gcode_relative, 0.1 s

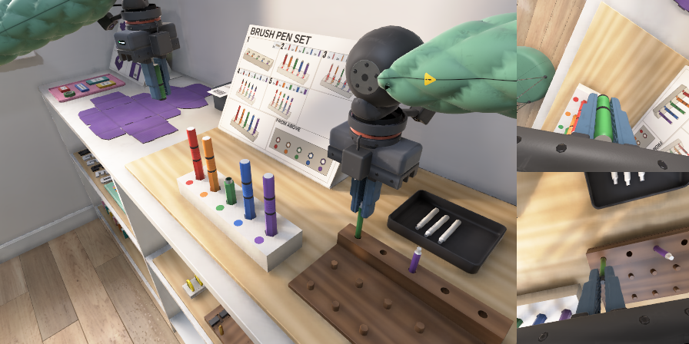R 651 22 111, 0 0 -100, -19 -98 0, 7. L 635 462 217, 0 0 -100, 99 10 0, 17. Camera 277 -103 435, 62 55 -56, 63 -78 -6

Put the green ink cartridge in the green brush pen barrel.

T1 G91 G1 X-0.6 Y2.7 Z18.9 A0.0 B0.0 C0.0 S0.4
T2 G91 G1 X0.0 Y0.0 Z0.0 A0.0 B0.0 C0.0 S11.7
